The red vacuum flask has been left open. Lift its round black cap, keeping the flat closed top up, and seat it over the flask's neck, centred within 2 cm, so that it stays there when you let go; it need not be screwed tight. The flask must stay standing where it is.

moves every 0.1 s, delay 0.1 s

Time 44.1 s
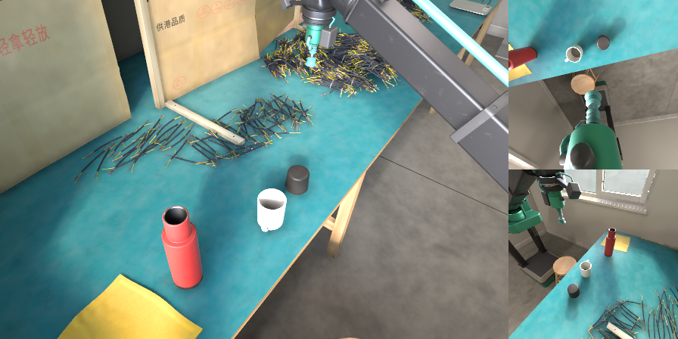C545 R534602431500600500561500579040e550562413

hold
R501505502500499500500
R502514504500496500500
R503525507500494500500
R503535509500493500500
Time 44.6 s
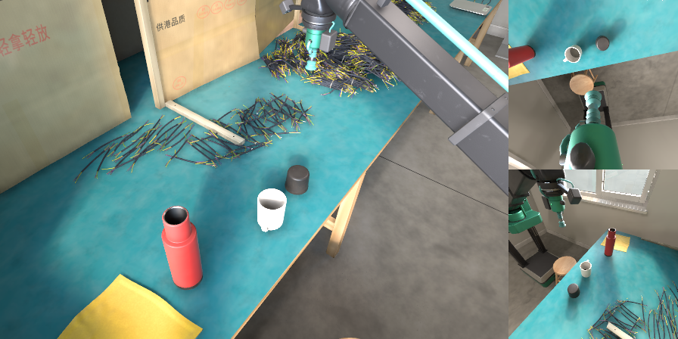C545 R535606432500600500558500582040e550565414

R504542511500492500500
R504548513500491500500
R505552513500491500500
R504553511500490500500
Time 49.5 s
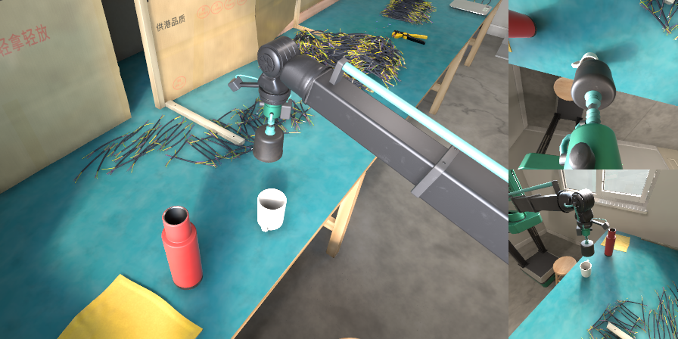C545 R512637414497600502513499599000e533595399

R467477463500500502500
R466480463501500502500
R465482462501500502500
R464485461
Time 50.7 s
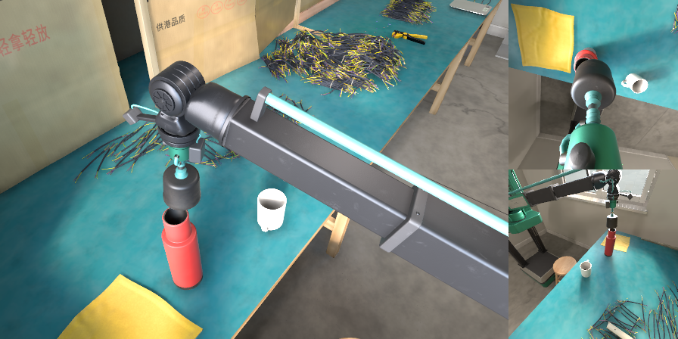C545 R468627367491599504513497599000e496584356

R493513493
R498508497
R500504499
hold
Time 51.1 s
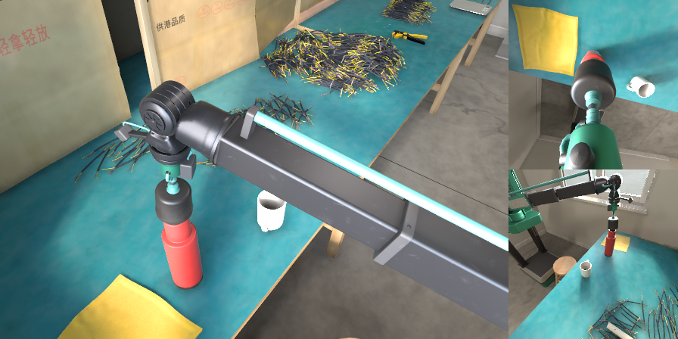C545 R466632364490599504513497599000e492590352

hold
hold
R501506500
R501511499
R500511499
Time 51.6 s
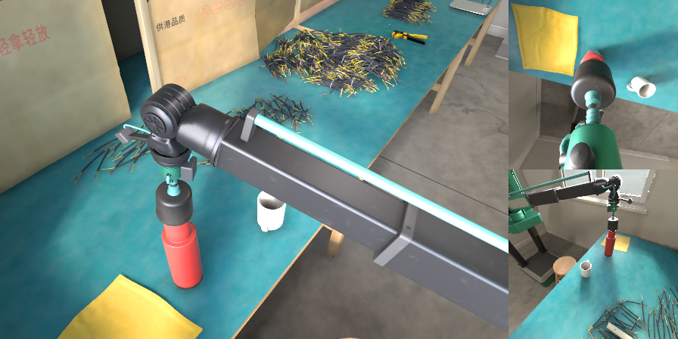C545 R466634364490599504513497599000e492591352

R499508500
R499507501499500500500
R498507501499500499500
R498508501499500497500
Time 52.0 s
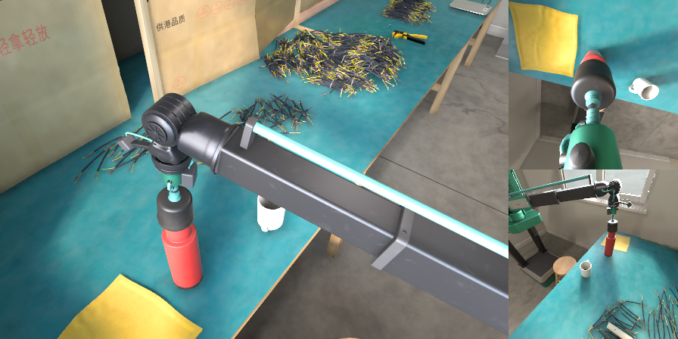C545 R465638364491600503513498599000e492595352

R497509501498500495500
R497513501498500494500
R497517501498500494500
R498517501
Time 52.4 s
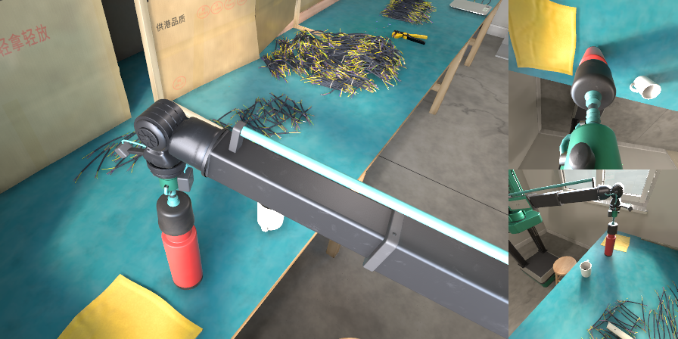C545 R464643364498600501513499599000e488598353

R499515501
R500513500
R500511499
hold
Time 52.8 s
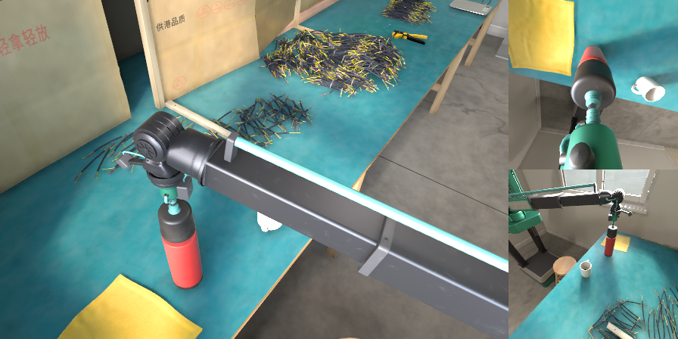C545 R464649365500600500513500599000e486604354

R500502500
hold
hold
R500502500500500500530
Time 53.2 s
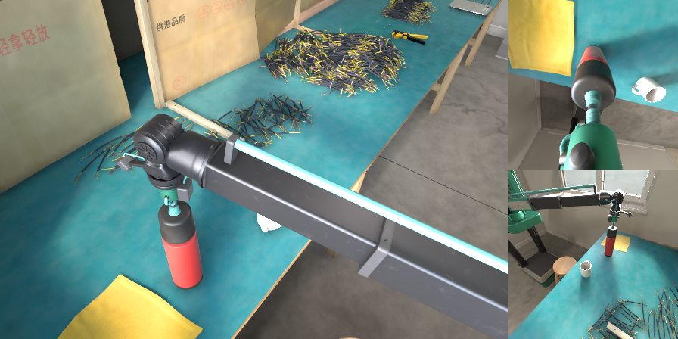C545 R464650364500600500513500599000e486605354

hold
hold
hold
hold
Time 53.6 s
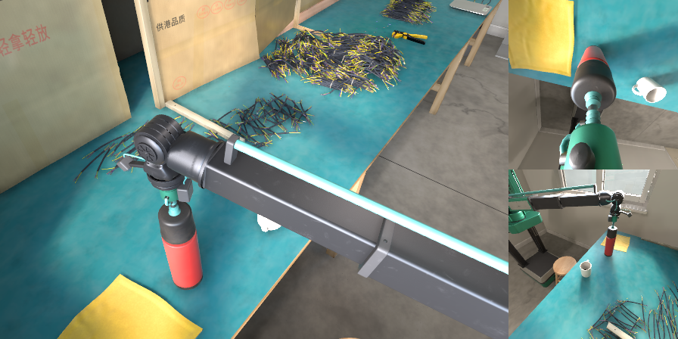C545 R464650364500600500513500599040e486606354

hold
hold
R500499500
R500498500
R500496500
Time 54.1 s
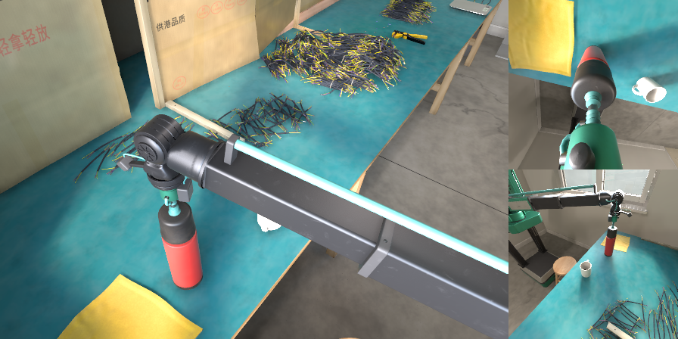C545 R464650364500600500513500599040e486605354

R500492500
R501485500
R502478499
R505470498
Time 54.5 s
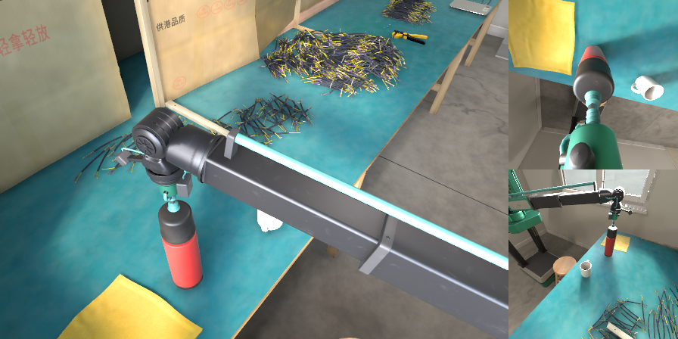C545 R464645364500600500513500599040e486602354

R508464496
R514464493
R518466491
R521473490
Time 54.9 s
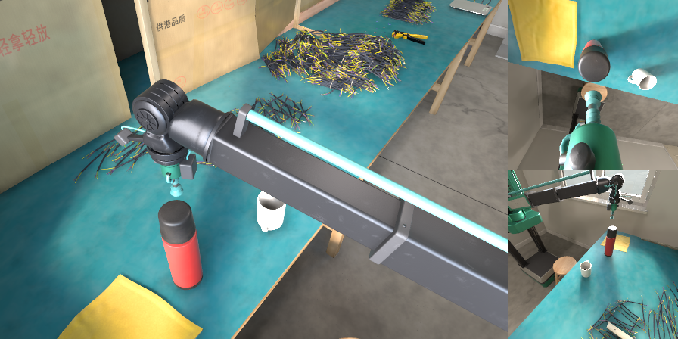C545 R468631362500600500513500599040e490590352

R520481490
R517489492
R512494494
R506497498
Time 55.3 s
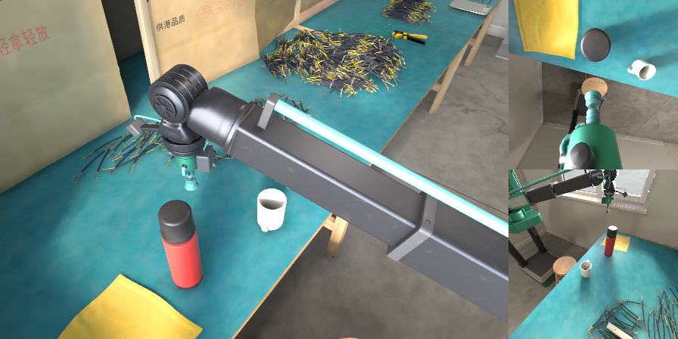C545 R476623358500600500513500599040e498582348

hold
R500500500
hold
hold
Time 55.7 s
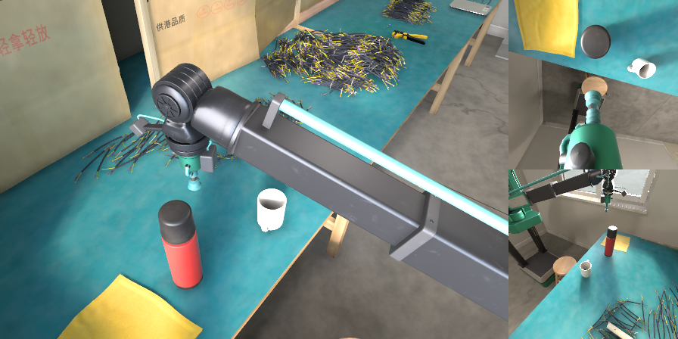C545 R477623358500600500513500599040e499581348

hold
hold
hold
hold
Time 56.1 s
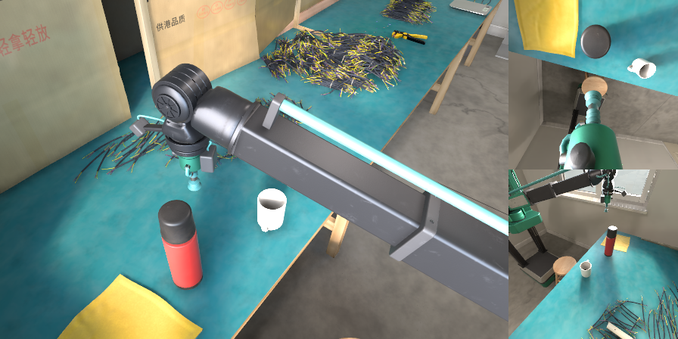C545 R477623358500600500513500599040e499581348

done
